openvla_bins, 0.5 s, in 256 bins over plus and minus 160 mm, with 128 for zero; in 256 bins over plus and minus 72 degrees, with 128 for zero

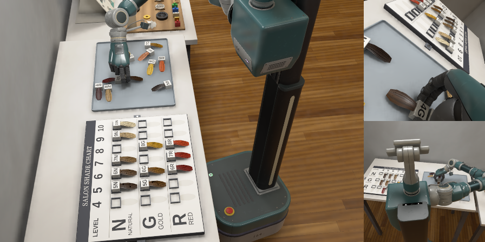R -217 -175 1595, 0 68 73, 9 73 -68, 23, tips 15 28 124, 23 66 125, 6 66 125, -9 40 60, -21 39 54. Base. Camera 1070, 0 -69 -73

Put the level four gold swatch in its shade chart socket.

138 140 66 128 128 128 22 128 128 128 128 128 128 128 128 128 127 129 126 128 129 127 128 128 128
